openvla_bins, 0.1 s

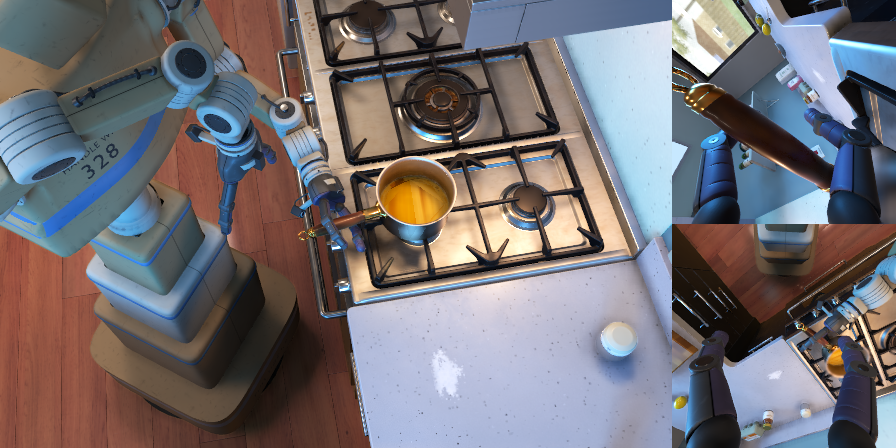R -142 -53 1187, 2 46 89, 46 -79 40, 126, tips 0 -74 146, 0 74 147. L 29 37 1386, 42 83 -37, 52 12 85, 49, tips 0 32 146, 0 -34 147. Camera 2270, -2 -46 -89

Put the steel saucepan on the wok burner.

128 128 128 128 128 128 255 128 128 128 128 128 128 128 128 128 132 136 124 79 128 127 128 128 130 128
